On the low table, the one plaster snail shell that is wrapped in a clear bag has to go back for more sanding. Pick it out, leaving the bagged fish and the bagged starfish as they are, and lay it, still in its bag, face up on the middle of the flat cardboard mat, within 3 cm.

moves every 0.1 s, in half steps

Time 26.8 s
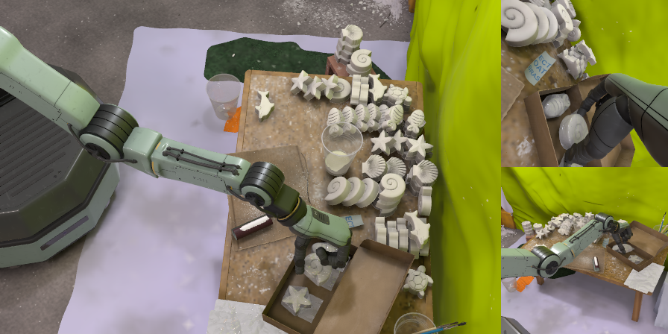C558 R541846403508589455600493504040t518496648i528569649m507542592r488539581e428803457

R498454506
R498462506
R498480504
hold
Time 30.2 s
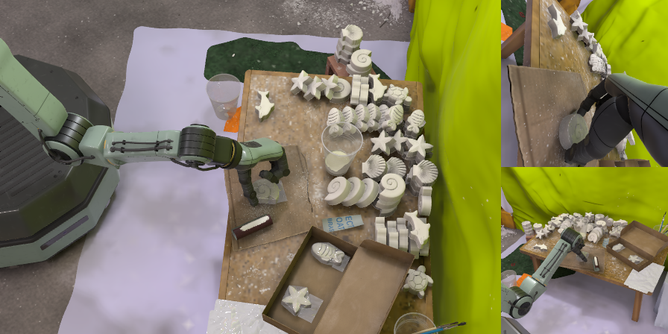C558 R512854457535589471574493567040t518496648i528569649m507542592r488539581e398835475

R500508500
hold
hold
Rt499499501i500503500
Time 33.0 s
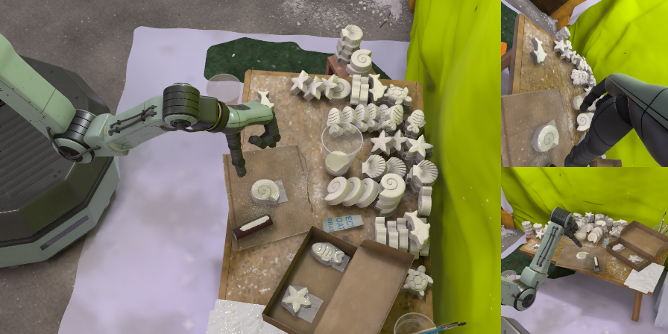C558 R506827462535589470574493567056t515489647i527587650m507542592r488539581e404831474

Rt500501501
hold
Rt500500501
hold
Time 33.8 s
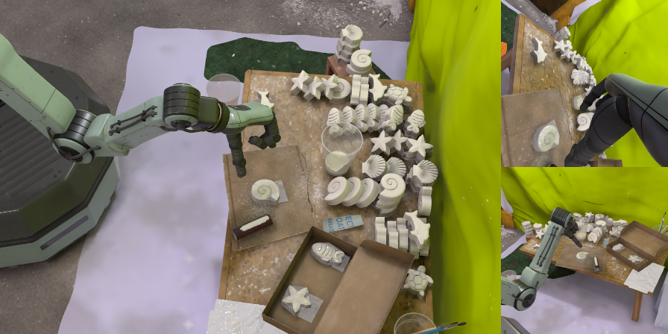C558 R506827462535589471574493567056t515489648i527587650m507542592r488539581e404831474

hold
hold
hold
hold
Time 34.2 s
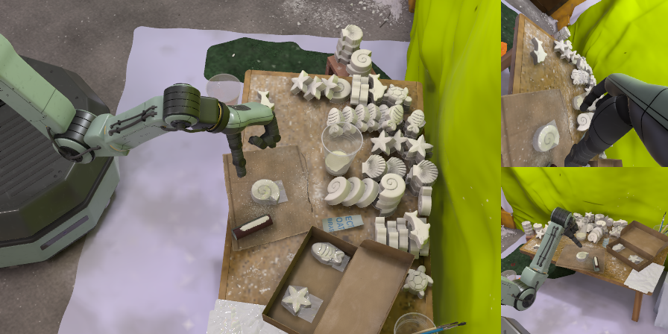C558 R506827462535589471574493567056t515489648i527587650m507542592r488539581e404831474

done
